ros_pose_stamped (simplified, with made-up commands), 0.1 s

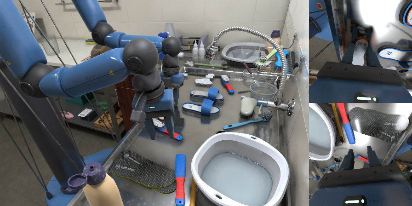R 476 -281 111, 12 4 -99, -99 2 -12, 41. L 482 12 18, -7 -18 -98, 94 -35 0, 38. Base. Camera 534 -688 478, -14 83 -55, 99 10 -10
right_pose: {position: {x: 0.4760, y: -0.2814, z: 0.1107}, orientation: {x: -0.701, y: 0.710, z: -0.029, w: 0.057}}
right_gripper: {position: 0.0407}
left_pose: {position: {x: 0.4816, y: 0.0118, z: 0.0179}, orientation: {x: 0.818, y: 0.567, z: -0.082, w: 0.056}}
left_gripper: {position: 0.0380}
base: {forward: 0.0000, left: 0.0000, turn_left: 0.000}

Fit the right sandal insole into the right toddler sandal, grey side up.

right_pose: {position: {x: 0.4761, y: -0.2814, z: 0.1106}, orientation: {x: -0.701, y: 0.710, z: -0.028, w: 0.057}}
left_pose: {position: {x: 0.4817, y: 0.0118, z: 0.0176}, orientation: {x: 0.818, y: 0.567, z: -0.081, w: 0.057}}
left_gripper: {position: 0.0340}
base: {forward: 0.0002, left: 0.0000, turn_left: 0.000}
